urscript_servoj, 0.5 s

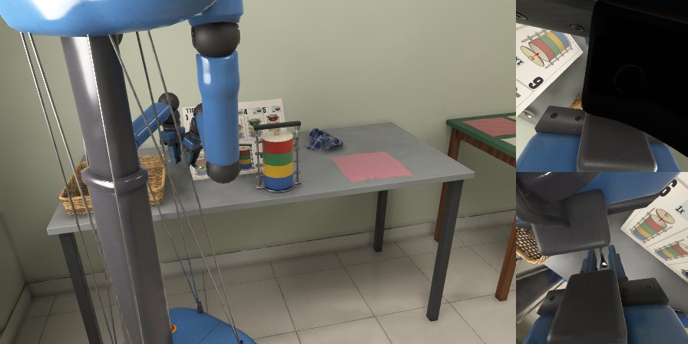R joints -50 1 108 17 -90 -40, 306 153 113, -3 43 -90, 100 4 -1, 24. L joints 1 -19 131 0 -112 -89, 302 222 111, -1 1 -100, -100 -4 1, 10. Torso joints 742. Base. Camera -709 -886 715, 74 53 -42, 57 -82 -4
servoj([-0.8665, 0.0227, 1.8866, 0.3039, -1.5745, -0.6944]) # right
rq_move(190) # right
servoj([0.0231, -0.3369, 2.2878, -0.0059, -1.9574, -1.5538]) # left
rq_move(229) # left
set_torso([0.742])
set_base([0.000, 0.000, 0.0000])

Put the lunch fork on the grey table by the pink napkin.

servoj([-0.8749, 0.0140, 1.8843, 0.2894, -1.5557, -0.6863]) # right
rq_move(255) # right
servoj([0.0238, -0.3372, 2.2885, -0.0049, -1.9577, -1.5541]) # left
rq_move(254) # left
